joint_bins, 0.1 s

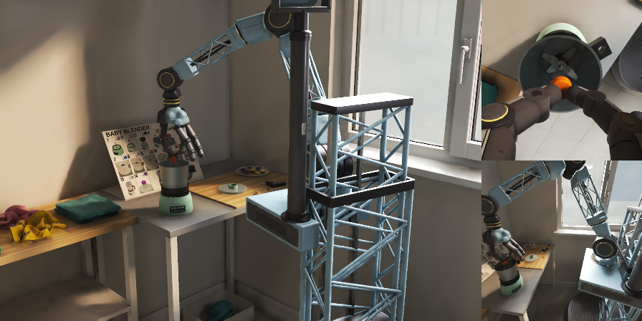R joints 8 25 46 105 -22 59 -169, 596 293 238, 0 0 -100, -80 -60 0, 4, tips 0 -13 176, 30 99 175, 0 15 179, -30 95 175. Torso joints 441. Base. Camera -1301 1128 776, 83 -49 -27, -51 -86 0

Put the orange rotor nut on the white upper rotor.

130 131 131 130 124 126 132 0 128 128 128 128 128 128 128 128 128 128 128 128 128 128 128 128
